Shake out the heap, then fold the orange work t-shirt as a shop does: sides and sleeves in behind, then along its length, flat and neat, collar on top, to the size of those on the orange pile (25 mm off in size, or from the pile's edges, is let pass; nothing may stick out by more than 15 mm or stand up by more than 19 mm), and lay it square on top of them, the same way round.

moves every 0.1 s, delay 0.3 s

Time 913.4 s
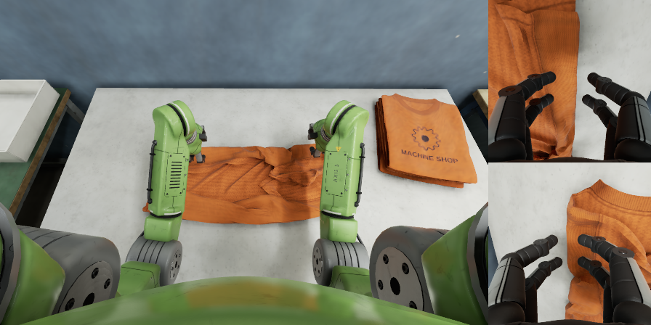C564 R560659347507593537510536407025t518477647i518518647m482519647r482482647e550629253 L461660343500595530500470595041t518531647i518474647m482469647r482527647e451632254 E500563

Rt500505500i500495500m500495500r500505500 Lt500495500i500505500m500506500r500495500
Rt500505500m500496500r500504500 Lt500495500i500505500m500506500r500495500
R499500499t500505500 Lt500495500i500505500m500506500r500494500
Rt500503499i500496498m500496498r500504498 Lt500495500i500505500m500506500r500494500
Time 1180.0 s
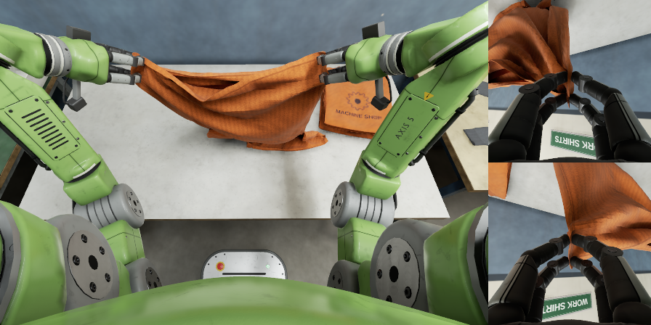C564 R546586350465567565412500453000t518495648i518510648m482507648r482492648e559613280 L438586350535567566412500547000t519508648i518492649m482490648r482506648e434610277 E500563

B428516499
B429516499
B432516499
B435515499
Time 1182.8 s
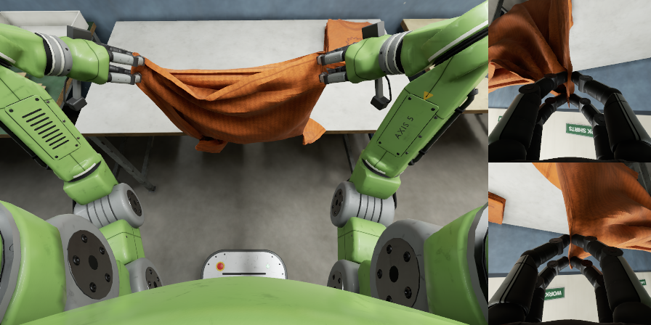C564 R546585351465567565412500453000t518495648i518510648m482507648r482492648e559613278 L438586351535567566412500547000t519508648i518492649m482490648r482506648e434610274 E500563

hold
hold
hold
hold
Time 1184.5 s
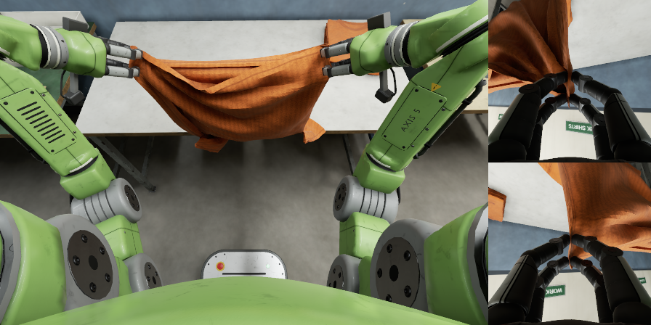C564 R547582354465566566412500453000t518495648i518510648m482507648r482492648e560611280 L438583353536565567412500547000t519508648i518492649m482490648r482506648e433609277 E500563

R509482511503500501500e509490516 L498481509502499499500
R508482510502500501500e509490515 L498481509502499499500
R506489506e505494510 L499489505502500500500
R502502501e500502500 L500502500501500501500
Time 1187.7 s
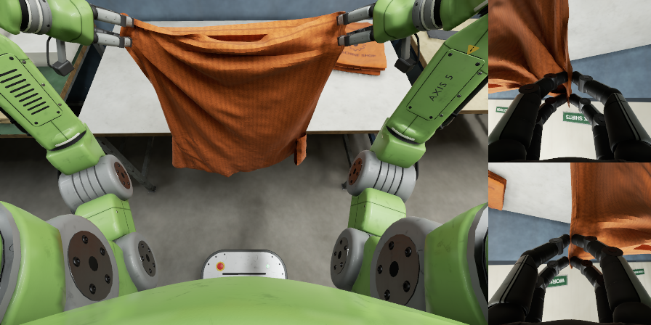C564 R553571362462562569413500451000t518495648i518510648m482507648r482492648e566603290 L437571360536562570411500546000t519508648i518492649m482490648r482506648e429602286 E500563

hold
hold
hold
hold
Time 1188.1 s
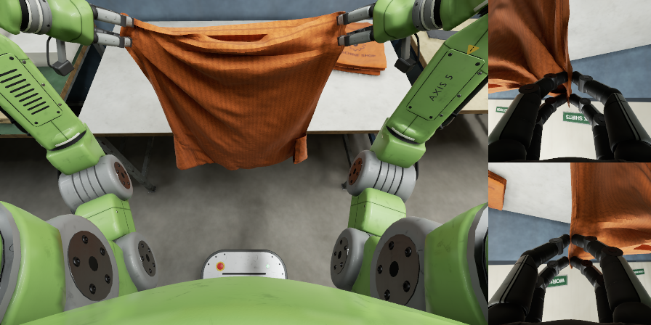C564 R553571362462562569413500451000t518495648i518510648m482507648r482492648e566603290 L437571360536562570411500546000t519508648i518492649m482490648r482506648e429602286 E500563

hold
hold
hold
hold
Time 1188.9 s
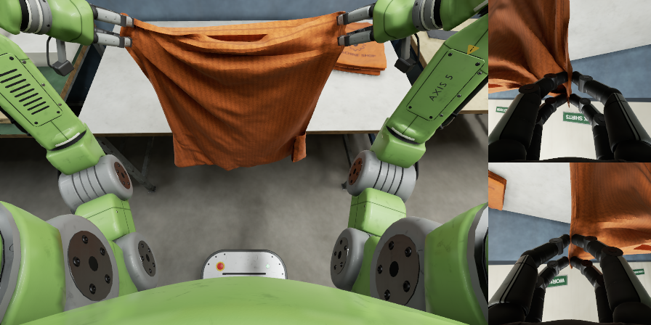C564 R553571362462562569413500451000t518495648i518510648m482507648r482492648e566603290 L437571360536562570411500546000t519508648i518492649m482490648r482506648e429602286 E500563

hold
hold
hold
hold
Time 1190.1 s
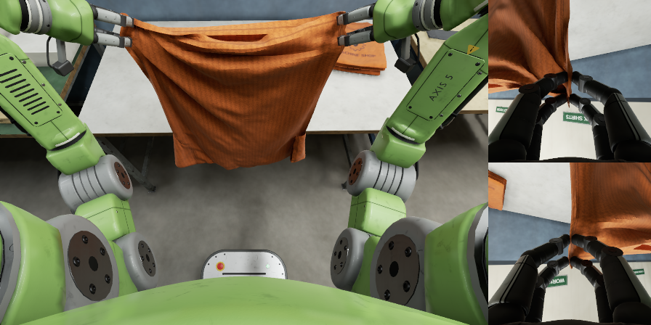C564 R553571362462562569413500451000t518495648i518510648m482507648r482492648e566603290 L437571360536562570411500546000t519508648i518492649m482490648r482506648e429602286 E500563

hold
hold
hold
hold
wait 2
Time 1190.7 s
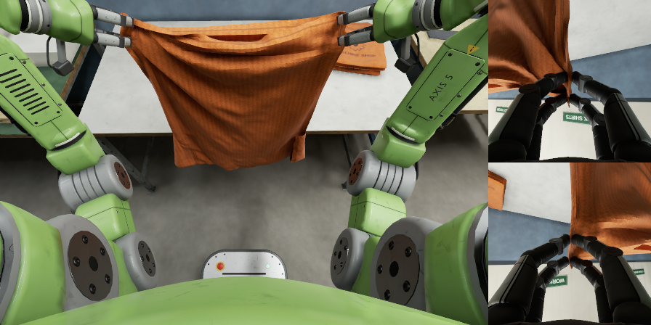C564 R553571362462562569413500451000t518495648i518510648m482507648r482492648e566603290 L437571360536562570411500546000t519508648i518492649m482490648r482506648e429602286 E500563

R502514500498502499500 L500514501498499500500
R503530502496503499500 L501530503495498501500
R503538503494504499500 L501538505494497501500
R503537503494504499500 L501537505494497501500
R503537503494504499500 L501537505494498501500
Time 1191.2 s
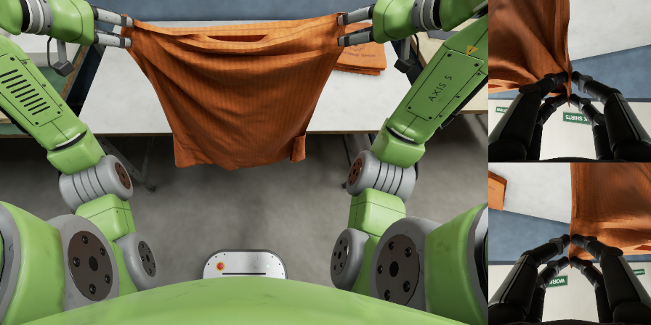C564 R553573362463563568412500452000t518495648i518510648m482507648r482492648e566604290 L437573360536562570411501545000t519508648i518492649m482490648r482506648e429603286 E500563

R504537503494503499500 L502537505494498502500
R504537503494503498500 L501537505494497502500
R504537503494504498500 L501536505495497502500
R503536503494504499500 L501536505495497501500
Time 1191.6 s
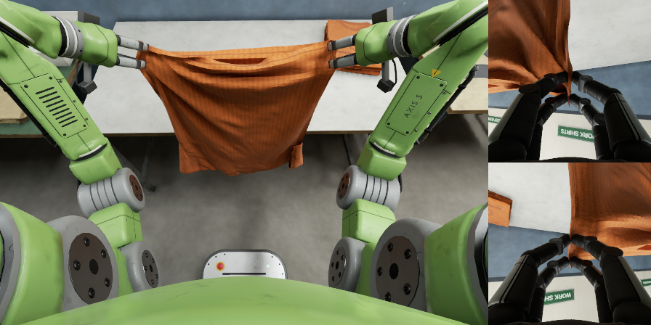C564 R554590364467569565410497457000t518495648i518510648m482507648r482492648e563613285 L437589363533569565409503542000t519508648i518492649m482490648r482506648e433610283 E500563

R503536503494504499500 L501537505494497501500
R502536505495504498500e495516496 L500536506494497501500
R502535506495504498500 L500535506495497502500
R502534507495503499500 L501535507496496502500
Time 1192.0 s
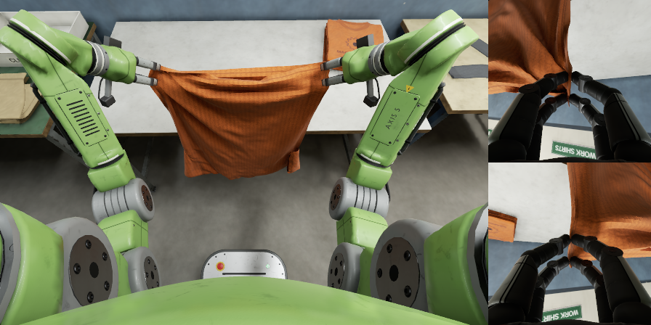C564 R556605365471575560408495462000t518495648i518510648m482507648r482492648e560619282 L438605365529574560408505538000t519508648i518492649m482490648r482506649e437617280 E500563

R502533507496503499500 L501533508496496502500
R501535507496504499500 L501534508495496502500
R501534507496504498500 L500534507495496501500
R502534508495504498500 L500535507496496501500
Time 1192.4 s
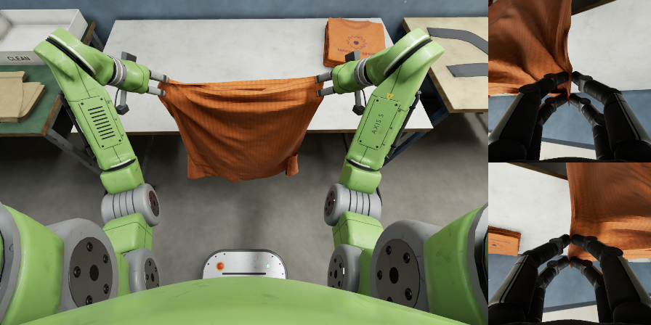C564 R556619368475580555406493467000t518495648i518510648m482507648r482492648e558623280 L439619368525579556406506533000t519508648i518492649m482490648r482506649e439621279 E500563

R501534508495504499500 L501534508496496502500
R501534510495504499500 L501534510496496502500
R502533512496504498500 L500533512495496502500
R502532515496504498500 L500532515496496502500
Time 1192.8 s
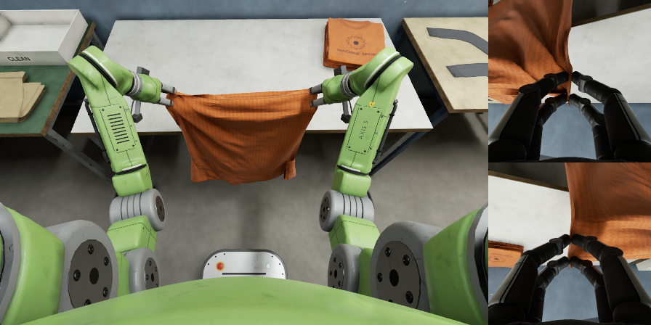C564 R557634371480583551404493473000t518495648i518510648m482507648r482492648e556627278 L439634372521583551404507528000t519508648i518492649m482490648r482506649e441625278 E500563

R501531518496504498500 L501531518496496503500
R501530521496504497500 L501530521496496503500
R501530523496504497500 L501530523496496503500
R501529524497504497500 L501530524497496503500
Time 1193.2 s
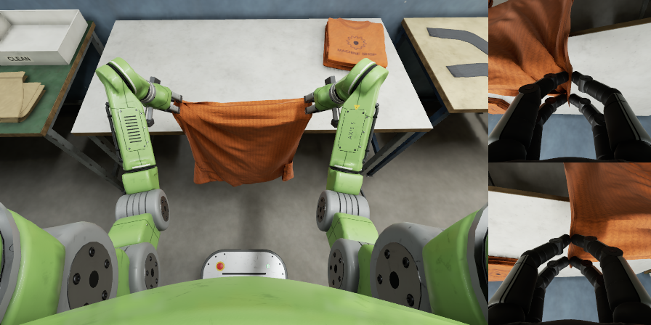C564 R557649377484587546403493478000t518495648i518510648m482507648r482492648e555629280 L439649377517587546403507522000t519508648i518492649m482490648r482506649e443627279 E500563

R501529524497505497500 L501529524497496503500
R501529523497505497500 L501528524496496503500
R501526522497504497500 L501526522496496503500
R501516514498502498500 L500516513
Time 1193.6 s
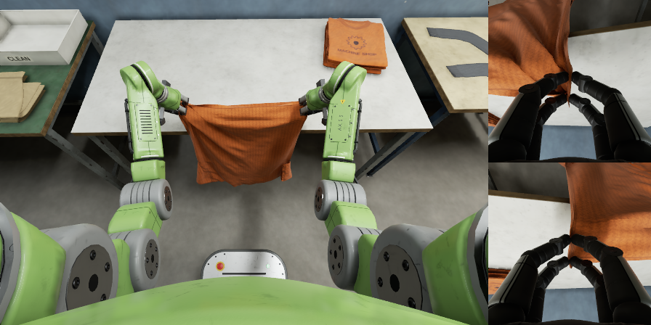C564 R557662386489591541401495484000t518495648i518510648m482507648r482492648e554627286 L440662386511591541401505516000t519508648i518492649m482490648r482506649e444626286 E500563

R501504505 L499505504
hold
hold
L499497499
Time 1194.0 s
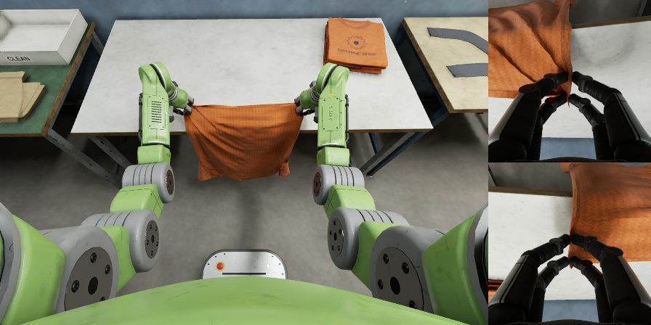C564 R558673394494593537401498489000t518495648i518510648m482507648r482492648e554623294 L441673394506593536401502511000t519508648i518492649m482490648r482506649e445622294 E500563

hold
B502500500
B505500500
B510500500
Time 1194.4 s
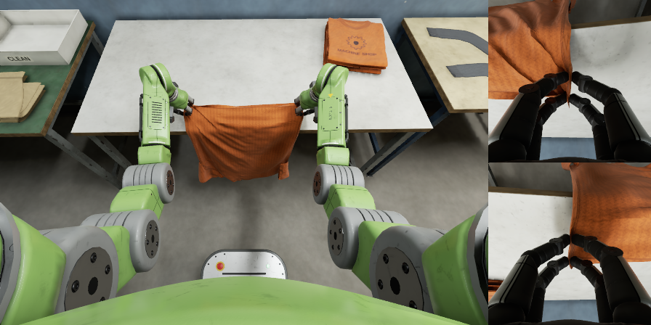C564 R558673394494593537401498489000t518495648i518510648m482507648r482492648e554624294 L441673394506593537401502511000t519508648i518492649m482490648r482506649e445622294 E500563

B515500500
B520500501
L499499502500500501500 B524500501
B528500501
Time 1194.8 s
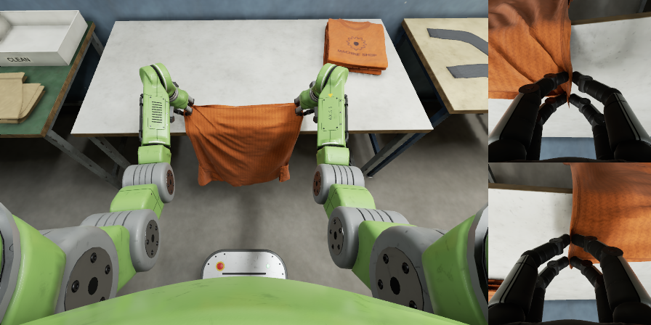C564 R558673395494593537401498489000t518495648i518510648m482507648r482492648e554624295 L441673395506593537401502511000t519508648i518492649m482490648r482506649e445622295 E500563

L499498500 B533500500
B537500500
B540500501
B543500501
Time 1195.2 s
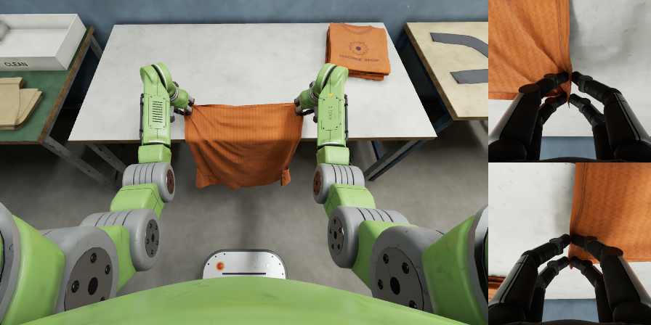C564 R558673395494593537401498489000t519495648i518510648m482507648r482492648e554623295 L441673395506593537401501511000t519508648i518492649m482490648r482506649e445622295 E500563

B546500501
B549499501
B552499501
B554500501
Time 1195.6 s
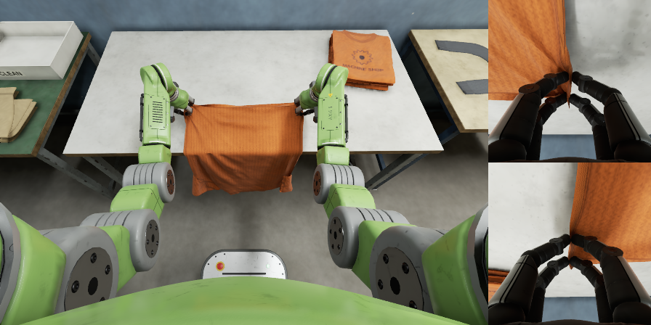C564 R558673394494593537401498489000t519495648i518510648m482507648r482492648e554623295 L441673395506593537401501511000t519508648i518492649m482490648r482506649e445622295 E500563

B555500501
B556500501
B557500501
B557500501
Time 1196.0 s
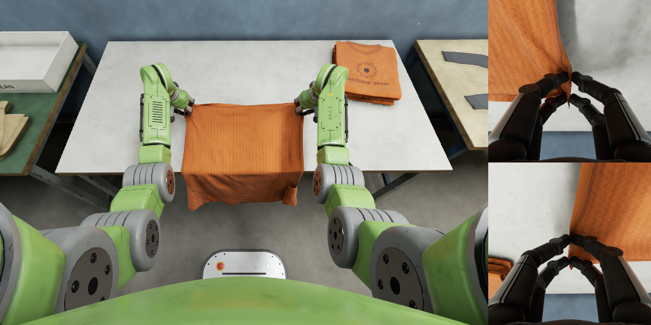C564 R558673394494593537401498489000t518495648i518510648m482507648r482492648e554624295 L441673395505593537401501511000t519508648i518492649m482490648r482506649e445622295 E500563

B557500501
B557500501
B556500501
B555500502
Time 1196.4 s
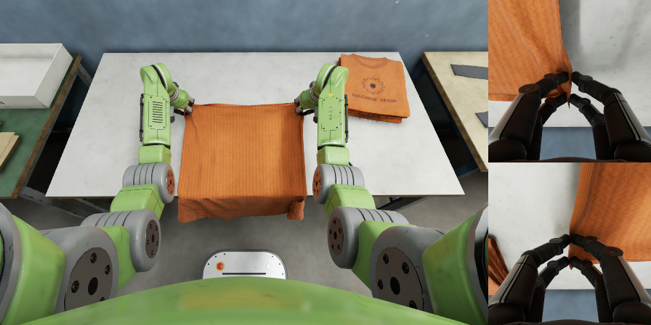C564 R558673394494593537401498489000t518495648i518510648m482507648r482492648e554624294 L441673394506593537401501511000t519508648i518492649m482490648r482506649e445622294 E500563

B553500502
B551500501
B548500500
B545500501
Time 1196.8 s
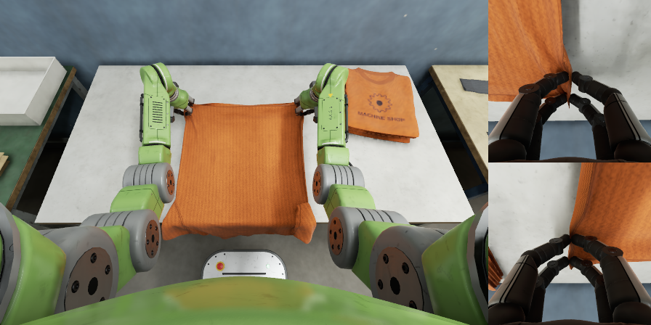C564 R558673394494593537401498489000t518495648i518510648m482507648r482492648e554624294 L441674394505593537401501511000t519508648i518492649m482490648r482506649e445622294 E500563

B542499501
B538499501
B535500500
B531500501
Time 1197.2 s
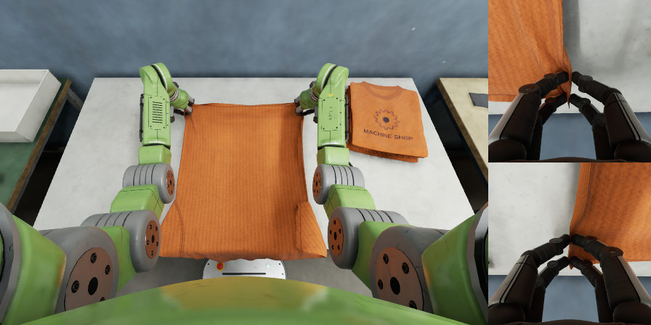C564 R558673394494593537401498489000t518495648i518510648m482507648r482492648e554624293 L441673394505593537401501511000t519508648i518492649m482490648r482506649e445622294 E500563

B527500501
B522500501
B518500500
B513500500
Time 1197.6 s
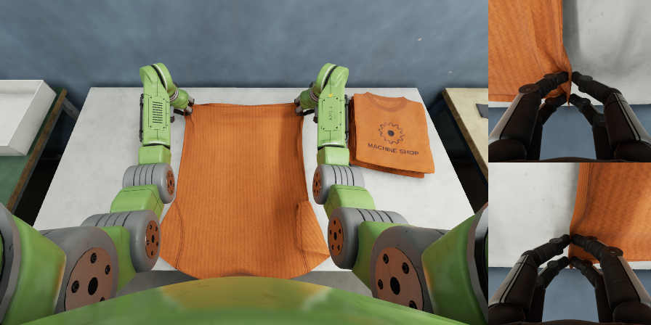C564 R558673394494593537401498489000t518495648i518510648m482507648r482492648e554624293 L441673394505593537401501511000t519508648i518492649m482490648r482506649e445622293 E500563

B508500500
hold
hold
hold
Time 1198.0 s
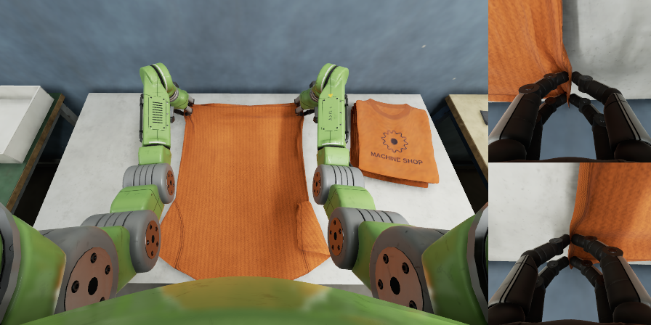C564 R558673394494593537401498489000t518495648i518510648m482507648r482492648e554624293 L441674394506593537401501511000t519508648i518492649m482490648r482506649e445622293 E500563

R500499499 L500499499
hold
hold
hold
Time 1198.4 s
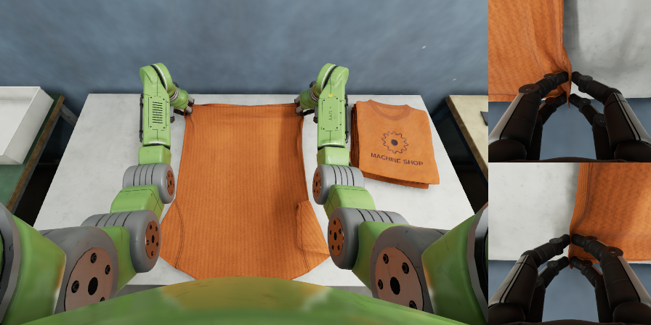C564 R558673394494593537401498489000t518495648i518510648m482507648r482492648e554624294 L441673394505593537401501511000t519508648i518492649m482490648r482506649e445622294 E500563

hold
hold
hold
hold
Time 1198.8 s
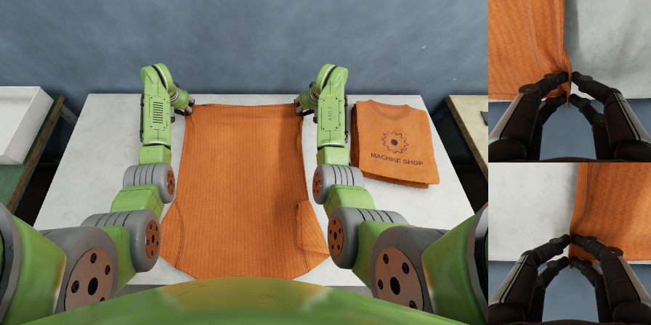C564 R557674394494593537401498489000t518495648i518510648m482507648r482492648e554624294 L441674394505593537401501511000t519508648i518492649m482490648r482506649e445622294 E500563

hold
R501499500 L499499500
R500503502498500500500 L498504502499499500500
R499508504497500499500 L498510504497499501500
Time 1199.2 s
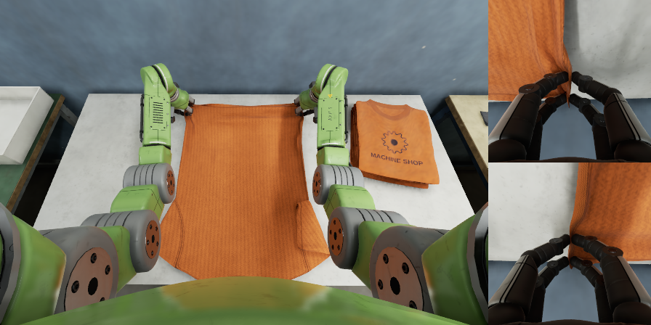C564 R558674394494593537401498489000t518495648i518510648m482507648r482492648e554624294 L441674394505593537401501511000t519508648i518492649m482490648r482506649e445622294 E500563

R499511506496500499500 L498514506496499501500
R499512506496500499500 L498514507496498501500
R500510506497501499500 L497513506496498501500
R500508504497501499500 L498510504497498501500t500480490i500529484r500473484
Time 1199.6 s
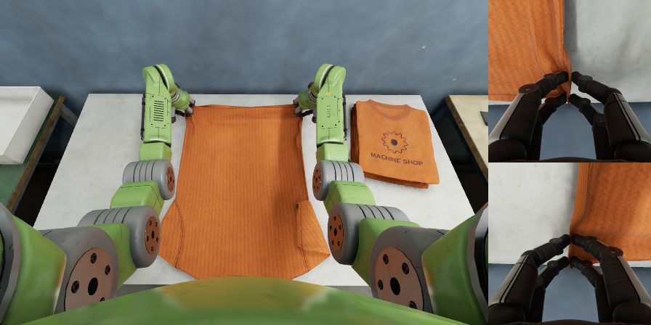C564 R557677395495594534401499489000t518495648i518510648m482507648r482492648e554622296 L441677395505594534401501510000t519508648i518492649m482490648r482506649e445621296 E500563

R500504503 L498506502t500490494i500518490m500516491r500484490
R500502501 L498503501t500508498i500496497m500496497r500506497
R500500500500500500500 Lt500520499i500480498m500482499r500522499
Lt499522499i500477499m500479500r500525499
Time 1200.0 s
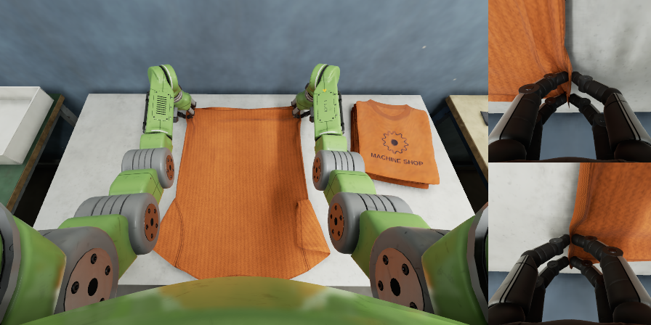C564 R557682397496596529401499490000t518495648i518510648m482507648r482492648e553619301 L440683397503596529400501508000t519508648i518492649m482490648r482506648e445617301 E500563

Lt500514500m500483500
L499499500i500492500m500493500r500508500
Li500498500m500499500r500502500
hold
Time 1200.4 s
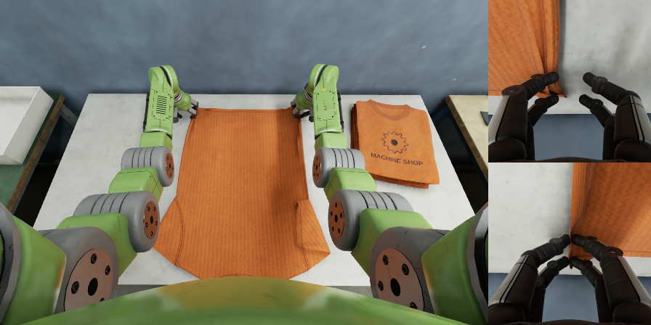C564 R557682398496596529401499490000t518495648i518510648m482507648r482492648e553618302 L440684398503596529400501507038t518528647i518474647m482473647r482526647e445617302 E500563

Lt500499500r500499500
hold
R499499498
L499498498
R499499499 L499496498
R499498499 L499492497
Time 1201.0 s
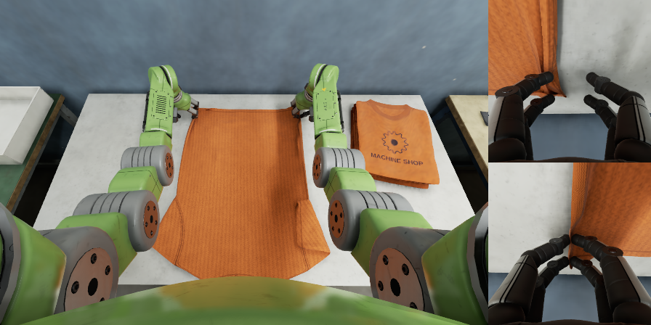C564 R557682398496596529401499490000t518495648i518510648m482507648r482492648e553618302 L440684398503596530400501508044t519530647i518470646m482470646r482530646e445616303 E500563

L499485496
R498498499 L499478495
R498498499 L500473492
R498497498 L502474487
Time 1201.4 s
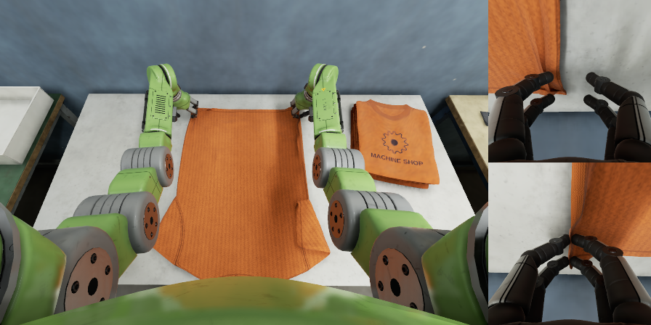C564 R556682398496596529401499490000t518495648i518510648m482507648r482492648e553618302 L439682398503596530400501507044t519530647i518470646m482470646r482530646e444617302 E500563

L506477480499503501500
R499498499 L509480474499505502500
R499498499 L512483468499506502500
L514486465499506502500
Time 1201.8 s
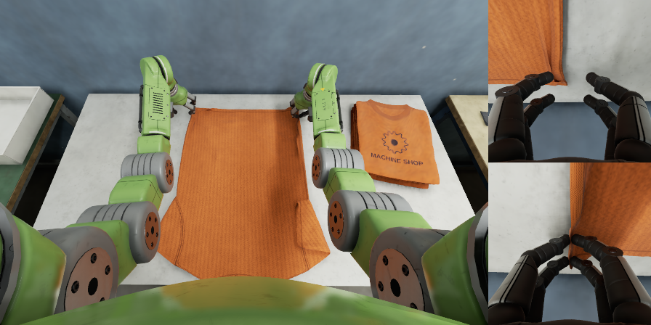C564 R555681398496596529401499490000t518495648i518510648m482507648r482492648e553618302 L439671394503595530400500508044t519530647i518470646m482470646r482530646e445618299 E500563

R499498498 L515487464498506503500
R498498498 L515487464498506503500
R498498499 L515487464498507502500
R499498499 L515488463499507502500
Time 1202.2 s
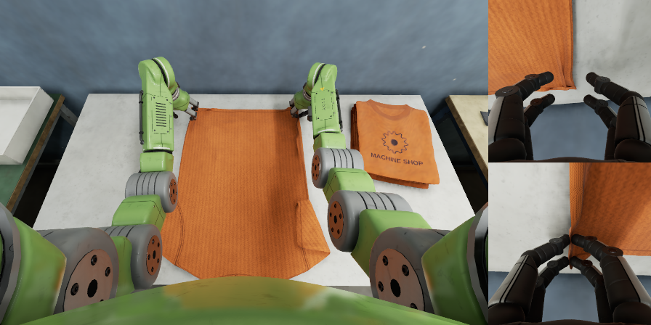C564 R555681398496596529401499490000t518495648i518510648m482507648r482492648e553618302 L444665381502596529401497516044t519530647i518470646m482470646r482530646e447623289 E500563

R499498499 L515488464499506502500
R499498498 L515488464498506503500
R499498498 L515488464498506503500
R499498499 L516491463498507502500
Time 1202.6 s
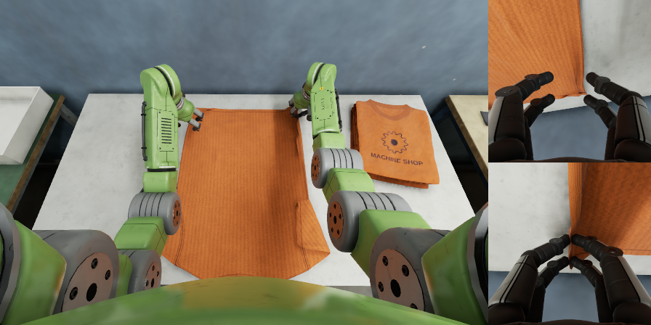C564 R554681398496596529401499490000t518495648i518510648m482507648r482492648e552618302 L450659366501596528403494525044t519530647i518470646m482470646r482530646e450627278 E500563

L516494463497508502500
L516498463496508502500
L517501464496508501500
L518502464496509501500
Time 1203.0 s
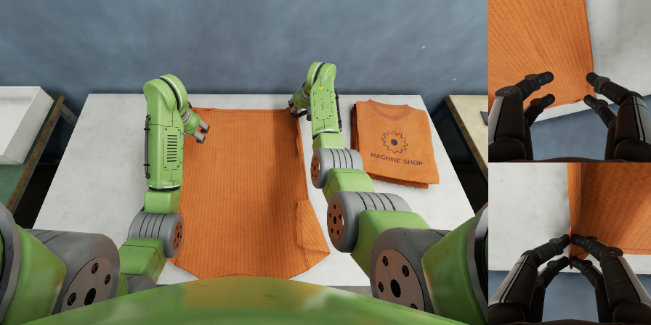C564 R554680398496596529401499490000t518495648i518510648m482507648r482492648e552618302 L457655352500596526406491534044t519530647i518470646m482470646r482530646e451628267 E500563

L518503463496509501500
L517503463496509502500
L517503464496509502500
L517502464496508501500
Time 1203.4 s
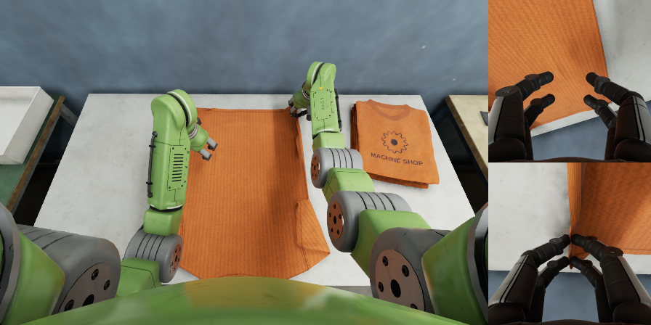C564 R554680398496596529401499490000t518495648i518510648m482507648r482492648e552618302 L464655337501598522411491545044t519530647i518470646m482470646r482530646e452628256 E500563

L517503464496508501500
L517502464496509501500
L517503464496509501500
Re500500501 L517503464496509501500e490490481
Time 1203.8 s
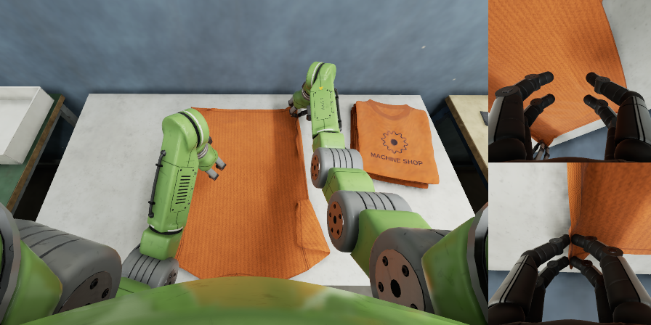C564 R554680398496596529401499490000t518495648i518510648m482507648r482492648e552618303 L471656322501599517418491556044t519530647i518470646m482470646r482530646e451628246 E500563

L517503464496508502500e488490482
L516502466496508501500e489493487
L510501478e493497493
L503501491499502500500
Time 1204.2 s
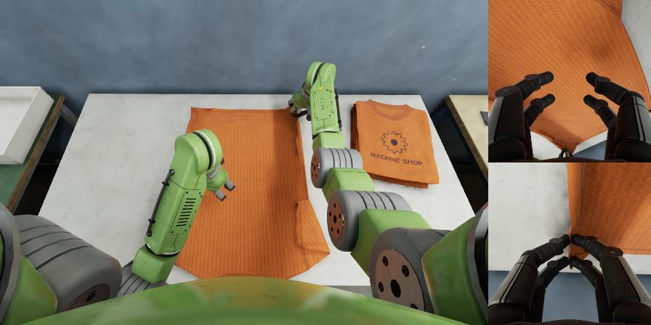C564 R554680398496596529401499490000t518495648i518510648m482507648r482492648e552618303 L478657307500599512426493566044t519530647i518470646m482470646r482530646e447626237 E500563

hold
hold
hold
hold
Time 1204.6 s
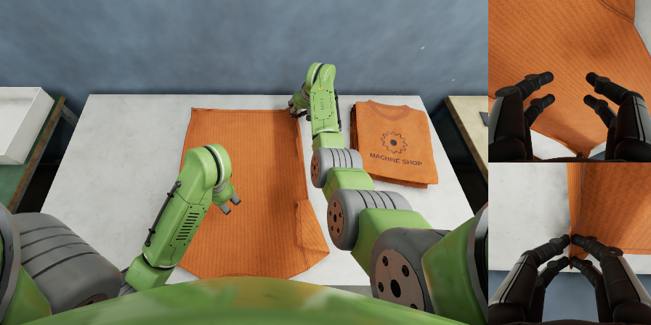C564 R554681398496596529401499490000t518495648i518510648m482507648r482492648e552618303 L482659300500600509430493571044t519530647i518470646m482470646r482530646e444624233 E500563

hold
L500499500
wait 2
L500500499
hold
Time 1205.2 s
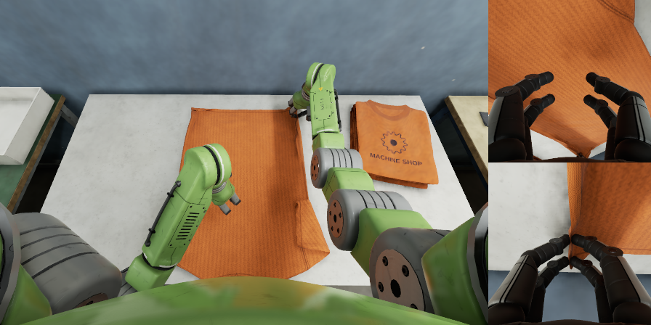C564 R554681398496596529401499490000t518495648i518510648m482507648r482492648e552618303 L482658300500600509430494571044t519530647i518470646m482470646r482530646e444624233 E500563

hold
R500499498 B500499501
R501499498 B500499502
R502499499500501500500 B499498503
R502499499 B499497504
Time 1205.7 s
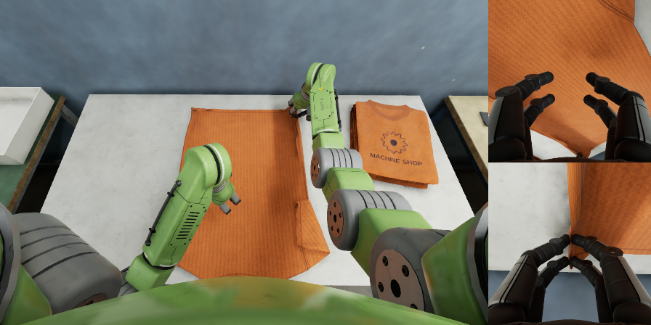C564 R554681398496596529401499490000t518495648i518510648m482507648r482492648e552618303 L482659300500600509430494571044t519530647i518470646m482470646r482530646e444624233 E500563

R502499498500501500500 B499496505
R503499498500501500500 B498495506
R504499499500502500500 B498495507
R504499498 B498494508
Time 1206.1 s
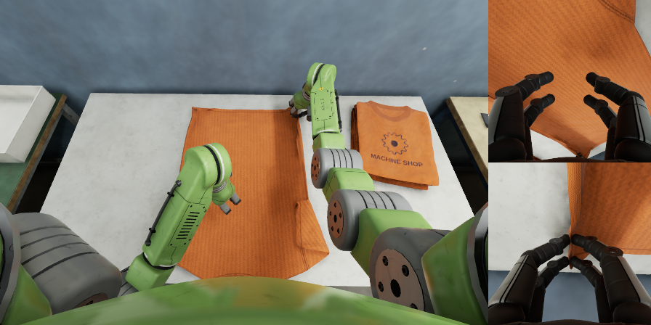C564 R555681398496596529400499491000t518495648i518510648m482507648r482492648e552618302 L482659300500600509430494571044t519530647i518470646m482470646r482530646e444624233 E500563

R504499498500502500500 B497493509
R504499498500502500500 B497492510
R505498498500502500500 B497492511
R506499497500502500500 B497492511
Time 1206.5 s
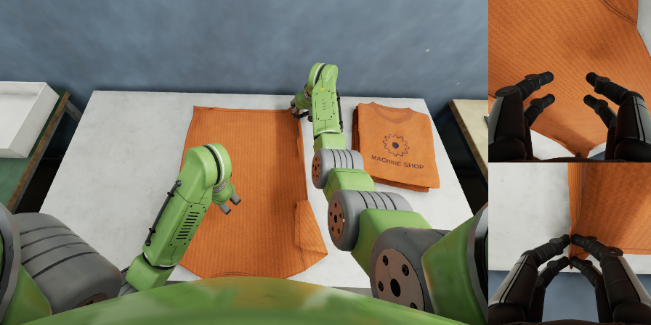C564 R556681398497596529400499493000t518495648i518510648m482507648r482492648e553618302 L482658300500600509430494571044t519530647i518470646m482470646r482530646e443624234 E500563

R506500498500503500500 B496491512
R506499497501503500500 L500500499 B496490514
R506499497501503500500 B496489515
R507500496500503500500 B496489515
